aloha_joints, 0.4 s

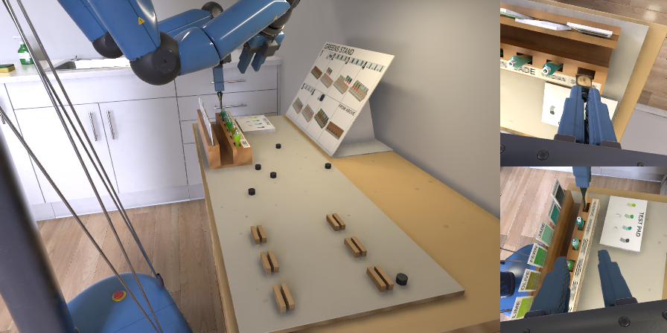R joints 2 17 100 43 -111 107, 520 -84 243, 0 64 -77, 100 0 0, 35. L joints -7 20 86 10 -109 -11, 538 123 149, -6 -17 -98, 36 92 -18, 8. Torso joints 778. Base. Camera -3 -861 387, 50 75 -43, 83 -56 -3
[-0.117, 0.351, 1.506, 0.182, -1.894, -0.200, 0.08, 0.027, 0.292, 1.742, 0.759, -1.939, 1.862, 0.37, 0.778, 0.000, 0.000, 0.000]

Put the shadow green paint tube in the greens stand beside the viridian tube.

[-0.117, 0.348, 1.497, 0.182, -1.881, -0.204, 0.00, 0.027, 0.291, 1.743, 0.759, -1.939, 1.863, 0.37, 0.778, 0.000, 0.000, 0.000]
